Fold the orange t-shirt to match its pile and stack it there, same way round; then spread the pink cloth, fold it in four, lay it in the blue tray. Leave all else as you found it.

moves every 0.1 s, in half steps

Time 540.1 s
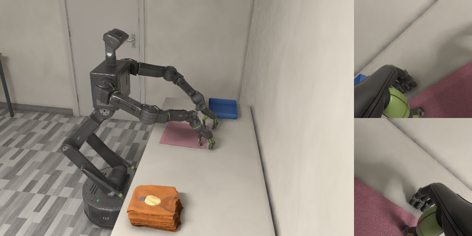C528 R557758647498600500598502482043t515518625i521576625m504576626r487576622l472578609e472688610 L568758705498600500402498518043t515482625i521424625m504424625r488424622l472422609e497684763

Rt501503500i500499500m500498499r500494500l500494500 Lt501497500i500502500m500501500r500506500l500506500
Rt501509499i499496500m500496499 L494506503t501491499i500505500m500503500
R494506501t500503500i500499500m500499500 Lt501497500i500501500m500501500
Rt501509499i500497500m500498500 L496506503t501491499i500504500m500502500r500502500l500502500
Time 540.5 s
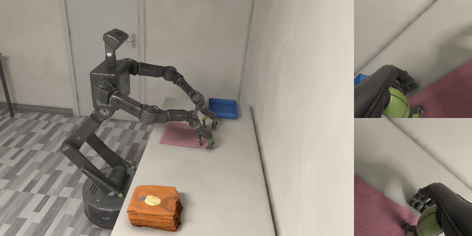C528 R556758647498600500598502482037t514522624i521573625m504574625r487570622l472572609e472688610 L568758705498600501402498518038t515479624i521427625m504426625r488429622l472427609e497684764

R496506499t501501500i500499500m501500500r500498500l500498500 L496506501t500499500i500501500m500501500r500503500l500503500
R494506499t501508499i500495500m500498500 L494506501t501492499i500505500m500502500
Rt500501500i500499500m500499500r500498500 Lt501500500i500501500m501500500r500502500l501503500
Rt501507499i500497500m500498500l501498500 L496506503t501494499i500503499m500502499r500502500
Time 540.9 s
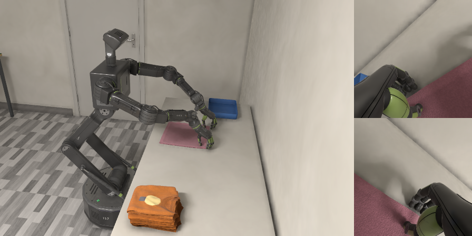C528 R556758647498600500598502482031t515525624i521570625m504572625r487568622l472570609e471688609 L567758705498600501402498518032t514476624i521431625m504427625r488432622l472431609e497684764

R494506501t500502500i500497500m500495500l501499500 L496506503t501498500i500502500m500504500r500501500l500501500
Rt500502501 L494504503
R494504499t500501501i500496500m500495500r500498500l500498500 L494504503t501498501i500503501m500504501r500501500l500501500
R494506499t501502500i500498500m500499500r500495500l500496500 Lt500498501m500504500
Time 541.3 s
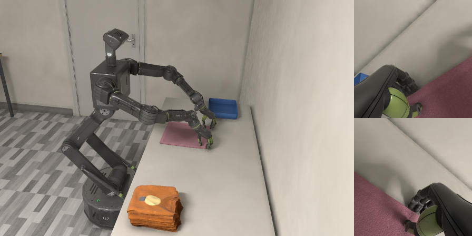C528 R555758647498600500598502482024t515528624i521567625m504567625r487567622l473569609e471688609 L567758705498600501402498518026t515473624i521433625m504432625r488433622l472431609e497684765

R494506501t501510498i500494499m500497499r500494500l500495500 L494504501t500497501i500504500m500505500r500503500l500503500
R494506501t501516495i500491497m500496498l500495500 L494506503t500498500i500503499m500501500r500506500l500506500
R494506501t502516495i500491497 L494506503t501491498i500507498m500503499r500507500l500507500
R494504501m500496500r500498500l500498500 L494506503t502484495i500510497m500504498
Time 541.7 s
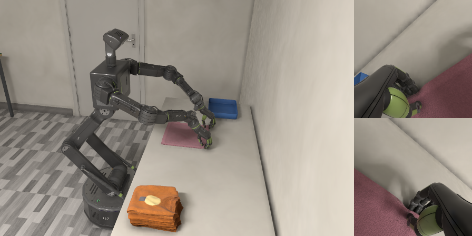C528 R554759647498600500598502482004t516541620i521558623m504563623r487561622l473563609e471689608 L566758705498600500402498518015t515468623i521440624m504436625r488440622l472438609e497683766

Ri499496500m500498500 L494506503t502483494i500509497m500505498
R494502501m500498500r500498500l500499500 Lt502488496r500501500l500501500
R494504501t501506499i500495499m500498500r500498500l500498500 L494502501i499505499m500502500r500501500l500501500
Ri500494499r500498500l500498500 L494504501
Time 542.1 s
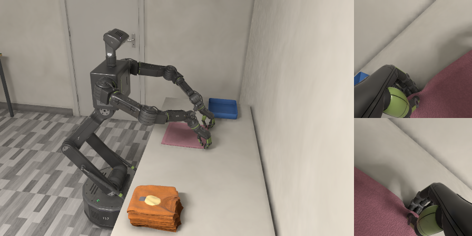C528 R554759648499600500598501482002t516542621i521558624m504561624r487559622l473561609e470689608 L566758705498600500402498518004t516460621i521443624m504440623r488442622l472440609e497684766

R492506501t501507498i500494498m500497500r500498500l500497500 L494504501t501492498m500502500r500502500l500502500
R492506501t501508498i500493498r500498500 L492504503i500507498m500503500r500502500
R492506501m500497499r500498500l500498500 L492506503t501491497i500508498r500502500l500502500
R492506501t501508497i499492498r500498500 L492508503500500500500m500503500r500502500l500502500
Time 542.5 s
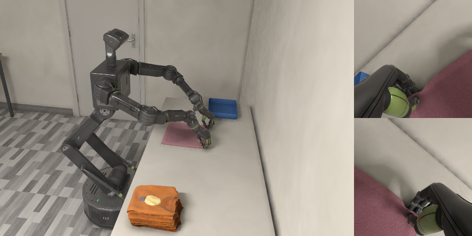C528 R554759648499600500598501482001t516543621i521559625m504559624r487556622l472558609e470689608 L565758705499600500402499518002t515459622i521442625m504441624r488444622l472442609e497684767

R492508501i499491497m500497499l500498500 Li500509497m500503499r500502500
Rt501508497 Lt501490497m500503499r500502500l500502500
Rr500499500
R494506501i500490497 Li499509497
Rt501509497 Li499510497m500503499r500501500
Lt501490496
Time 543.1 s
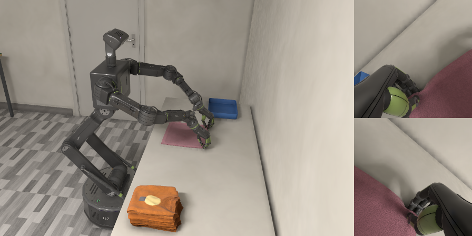C528 R553759648499600500598501482000t516543622i522559625m504558624r487554622l472556609e470689607 L565758705499600500402499518002t515459622i521442625m504442624r488446622l472444609e497684767

Rm500497499r500499500 Lm500504499
Rl500499500 Ll501501500
L494508503i499511497r500501500
R494502501500498502500 L494502503t501489496
R492492501501498504500t500510496 L492494503501500504500
R490480501i499489497m501497499 L490484503t502488496m501504499r500502500l500501500
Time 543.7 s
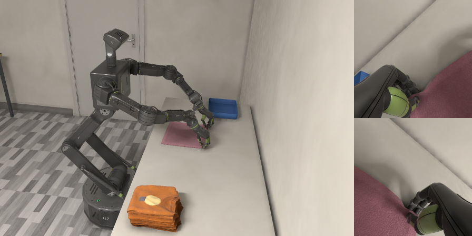C528 R552758648497600501598503482000t516543622i522559625m504557624r487554622l472556609e470688607 L564757706497600500402497518002t515460622i521443626m504443624r488447622l473445609e497683768

R490470501501500504500r500499500 L488474502503500504500t502487495i500511496
R488464504501498504500 L486466502
R484464504501498504500m500497499l500499500 L484466502501500504500l500501500
R478468503i499489496 L480466505m500504498
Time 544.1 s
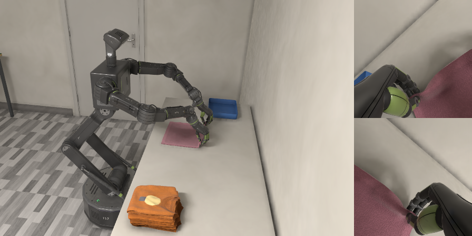C528 R550751648495600501598505483000t516542622i521558626m504557624r487553622l472555609e469685605 L561751706495600501402495518002t516460623i522443626m505443625r488448622l473447609e497680770

R476466503500500502500m500497499r500499500 L477466505501500504500t501486495
R475466506501500504500t501512495 L474466504
R472468504m500497499 L472468504500500502500i498512496
R471470506e492480485 L471470506e494476515
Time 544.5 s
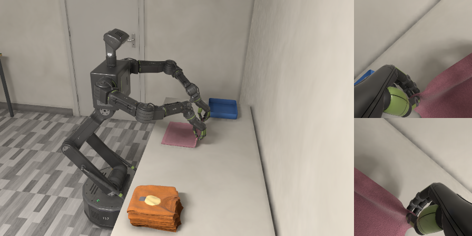C528 R545745649493600501598507483000t516542622i521558626m504556624r487552622l472555609e467681601 L557745707493600501402493518001t516459623i522443626m504444625r488449622l473447609e496676774

R471472506500500498500 L469470506500500498500r500501499
R471474506499500496500 L468472504499500496500l500501500
R468476504499500496500m500497499 L469476506499500496500m500505498
R468476504499500496500 L471478506499500496500
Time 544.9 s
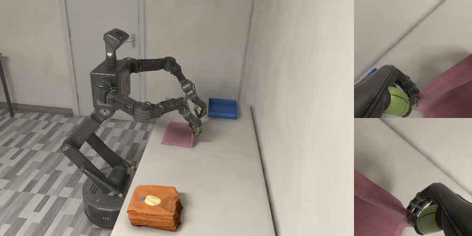C528 R538739650496600501598504483000t516542622i521558626m504556624r487552622l472555609e464678597 L549739708496600501402496518001t515460623i521443626m504444625r488449621l472448609e495671779

R471478506499500496500 L471480506499500496500
R473482506499500496500l500499500 L472482504499500496500
R474484504499500496500 L474484504
R480488503 L480490503500500498500
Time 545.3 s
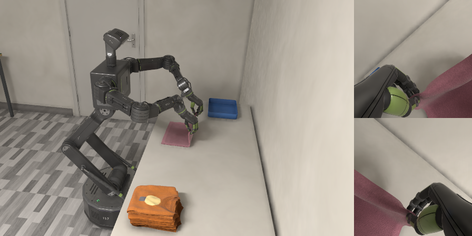C528 R532735651499600500599501483000t516542622i521558626m504556624r487552622l472554609e462677594 L544735709499600500402499518001t515460623i521443626m504444625r488449621l472448609e493669783

L490494501
hold
hold
hold
hold
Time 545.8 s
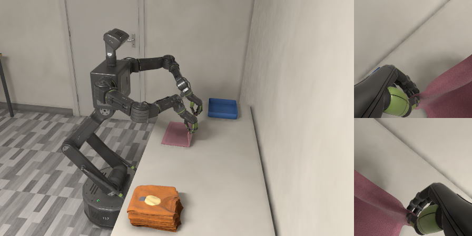C528 R532735651499600500599501483000t516542622i521558626m504556624r487552622l472554609e462677594 L544735709499600500402499518001t515460623i521443626m504444625r488449621l472448609e493669784

hold
B499500500
B490500500
B475500500
B462500500
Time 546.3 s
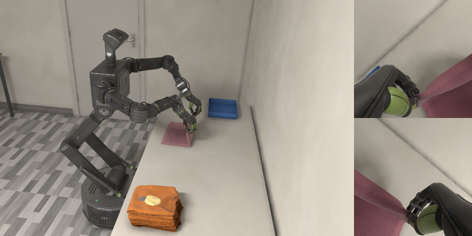C528 R529736652498600501599502483000t516542622i521558626m504556624r487552622l472554609e457677594 L540736709498600501402498518001t515460623i521443626m504444625r488449621l472448609e488669785

B457500501
B463500501
B477500500
hold
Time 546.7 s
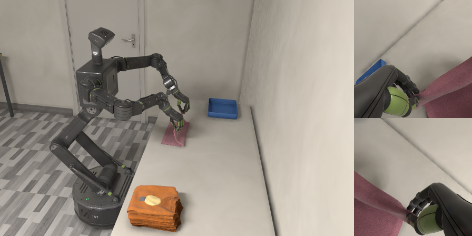C528 R511734654500600500599500483000t516542622i521558626m504556625r487552622l472554609e442677597 L522734712500600500402500517001t515460623i521443626m504444625r488449621l472448609e473669787

hold
hold
hold
hold
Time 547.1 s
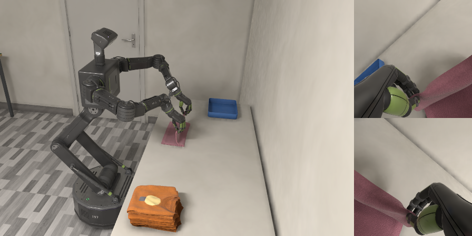C528 R514736654498600500599502483000t516542622i521558626m504556624r487552622l472554609e442677597 L525736712498600501402498517001t515460623i521443626m504444625r488449621l472448609e474669787

hold
hold
hold
hold
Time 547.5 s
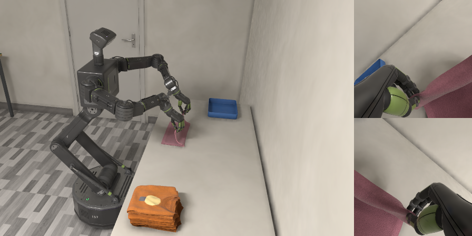C528 R512735654499600500599501483000t516542622i521558626m504556625r487552622l472554609e442677597 L524735712499600500402499517001t515460623i521443626m504444625r488449621l472448609e473669787

hold
hold
R488500502499500494500 L488500504499500494500
R480504501498500488500 L480504505499500490500
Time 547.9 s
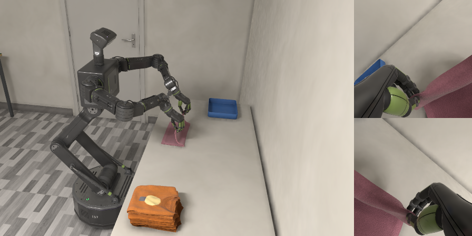C528 R512735654500600500599500483000t516542622i521558626m504556625r487552622l472554609e441677596 L523735712501600500402501518001t515460623i521443626m504444625r488449621l472448609e473669787

R474510502496502486500 L475510506498500486500
R474510504496502486500 L473510506498500484500
R472514504498500484500 L473512506496500484500
R472514504498500482500 L473514506496500482500
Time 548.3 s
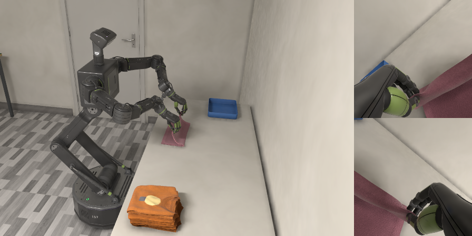C528 R508737654510599498598490482000t516542622i521558626m504556625r487552622l472554609e438681593 L519738713510599499402510517001t515460623i521443626m504444625r488449621l472448609e471673791

R472518504496500482500 L471518506498500482500i500513495
R472518504495500480500 L471520506498500482500
R472520504498500482500 L473520506496500482500i499513495e495524507
R474520504498500484500 L475520506496500484500
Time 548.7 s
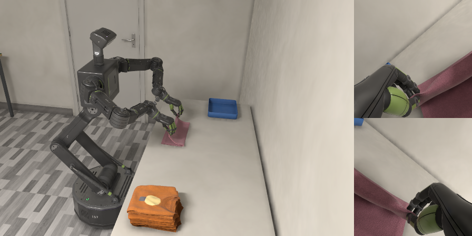C528 R502742655526597495595474483000t516542622i521558626m504556625r487552622l472554609e436686592 L513742714525597495405526517001t516459623i522443626m504444625r488449621l472448609e470678794

R476522503498500486500e494520501 L476522505498500486500
R478522503498500486500 L478522505498500486500
R482524502496500488500 L480522505498500486500
R484522502496500488500 L482522504498500488500t502486495
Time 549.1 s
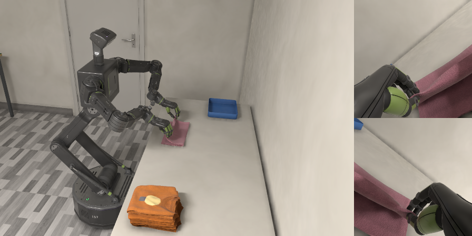C528 R498747656535593494592464483000t516543622i521558626m504557625r487552622l472554609e434691592 L509747715536593494408536516001t515459623i521443626m504444625r488449621l472448609e469684794

R486520504498500488500 L484520502499500490500
R486518502499500490500 L486518502499500490500
Lm500505498r500501500
hold
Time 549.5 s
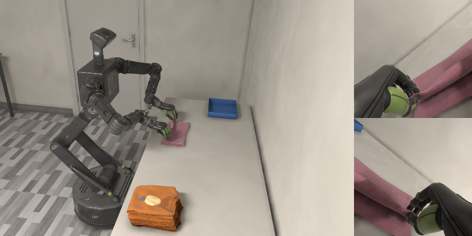C528 R495751656541591493589458484000t516543622i521558626m504557625r487552622l472554609e433695592 L506751715541591493411542516001t515459623i521443626m504444625r488449621l472448609e468689794

hold
hold
R500502502500500502500 L500502500500500502500
R502504502501500504500 L502504500501500504500
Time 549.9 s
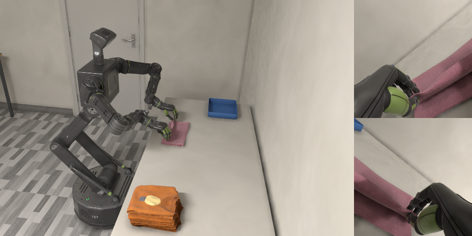C528 R496752656540591493590459484000t516543622i521558626m504557625r487552622l472554609e433695593 L507752715540591493410541516001t515459623i521443626m504444625r488450621l472448609e468689794

R504506501501500506500 L504506499499500506500
R504506499501500506500 L504504497499500506500
L502502500501500504500
R500498500
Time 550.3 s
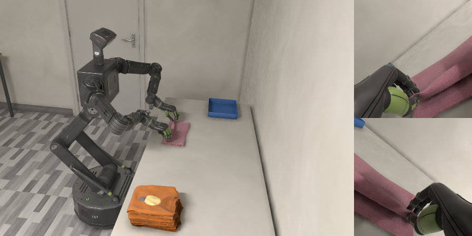C528 R496753656537593493591462484000t516543622i521558626m504557625r487552622l472554609e433695593 L507753715537593493409538516001t515459623i521443626m504444625r488450621l472448609e468689794

hold
hold
R496498501503500504500t500510496 L498498500500500502500
R496498501503500506500t500509497i499490497 L496496501501500506500t501491496i499510496m500503498r500498500l500498500
R496496501501500506500t500505498i499492497m500498499r500502500l500502500 L496496501501500508500t500499500i500503498m500500499r500494500l500495500
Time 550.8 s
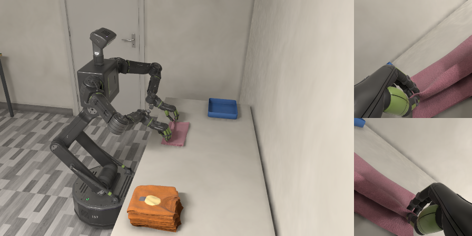C528 R496753656535593494592464483000t516542622i521558626m504556625r487552622l472554609e433695593 L507753715535593493408536516001t515459623i521443626m504444625r488450621l472448609e468688794

R496496501501500508500t499497501i500498499m500502500r500506500l499507500 L496498501501500506500t500508501i500497499m500496500r500492500l500492500e504486499
R496496501501500508500t499491502i500502499m500504500r500508499l500508500 L496498503503500506500t500509501i500496499m500496500r500491500
R496498501501500506500t499488503i500505500m500507501r500508499l500509500 L496496501503500506500t500511501i500494499m500494500r500491500l500494500
R496498501501500506500t499489501i500506500r500507500l501506500 L496498501501500508500t500506501i500496500l500493500
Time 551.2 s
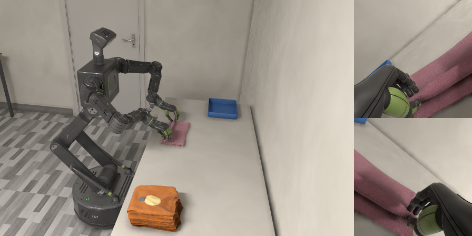C528 R495753656530595495594470483010t515535624i521560625m504561625r487560621l472562609e434693592 L506753715530595495406531517014t515468624i521439625m504439625r488439621l472439609e469686794

R496496501501500506500i500506500m500505500r500506501l501506500 L496498501501500508500t500504500i500496500m500496500r500495500l500492500
R496496501501500508500t500497500i500503500e506488503 L496496501501500506500t500502500l500495500
R496498501501500508500t500497500i500504500m500504500r500504500l500505500 L496496501501500506500t500503500i500496500m500496500r500496500l500495500
R496498501501500506500 L496496501501500506500
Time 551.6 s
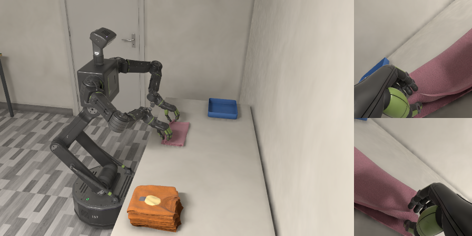C528 R495753656525597496595475483023t515528624i521566625m504566625r487566622l473568609e434691592 L506753715525597495405525517023t515472624i521434625m504434625r488434621l472432609e469685794

R494498501503500506500t500496500i500504500m500504500r500505500l500504500 L496496503501500506500t500504500i500496500m500496500r500496500l500496500
R494496501503500506500l500503500 L496498503501500508500
R496496501501500506500t500495500i500504500m500504500r500504500l500504500 L496498501503500508500t500505500i500496500m500496500r500496500l500496500
R496498501501500508500 L496498501503502506500
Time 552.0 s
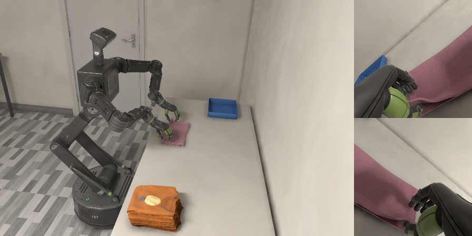C528 R494753656521598497596479483030t515524624i521570625m504570625r487571622l473572609e434691592 L505753716520598496404521517030t515476624i521431625m504430625r488430621l472428609e469683794

R496498503501500508500 L496498501501502506500
R498496500
L498496500
R498498500
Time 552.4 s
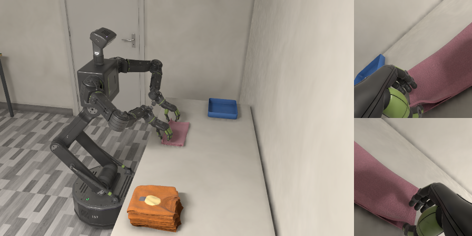C528 R494752656517599497597483482036t515521624i521572625m504572625r487572622l473574609e434690592 L505752716517598497403517518036t515479624i521428625m504428625r488427621l472425609e469683794

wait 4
R498500500
hold
hold
hold
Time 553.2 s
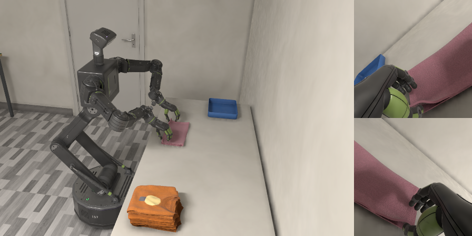C528 R493753656517599497597483482036t515521624i521572625m504572625r487572622l473574609e434690592 L505752716517598497403517518036t515479624i521428625m504428625r487427621l472425609e469682794

R486496504t500498500i500502500m500502500r500502500l500502500 L486498504500498502500t500502500i500498500m500498500r500498500l500498500
R475494506500500502500t500497500i500504500m500504500r500504500l500504500 L475496506501498504500t500503500i500496500m500496500r500496500l500496500
R475492506501500504500 L473494506501500504500t500503500
R478490505499498506500 L476492503501502504500
